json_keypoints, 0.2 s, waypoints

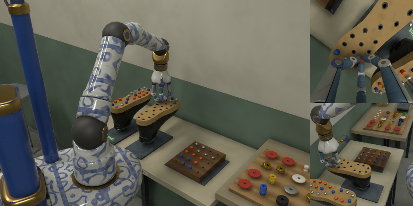R 476 339 175, -1 -1 -100, -61 79 0, 8, tips 0 -11 146, 11 6 146, -11 6 146. Base. Camera -112 -859 862, 37 80 -47, 90 -43 -2
{"arm": {"points": [476.9, 339.4, 294.9, 484.6, 327.6, 174.9, 467.7, 349.6, 174.9], "thumb": [0.0, -11.3, 146.1], "index": [10.6, 5.9, 146.5], "middle": [-10.8, 5.8, 146.3]}, "base": [0.0, 0.0, 0.000]}

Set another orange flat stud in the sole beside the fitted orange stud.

{"arm": {"points": [477.0, 339.6, 293.7, 484.6, 327.8, 173.8, 467.7, 349.7, 173.7], "thumb": [0.0, -12.3, 146.1], "index": [11.6, 5.9, 146.5], "middle": [-11.8, 5.8, 146.3]}}
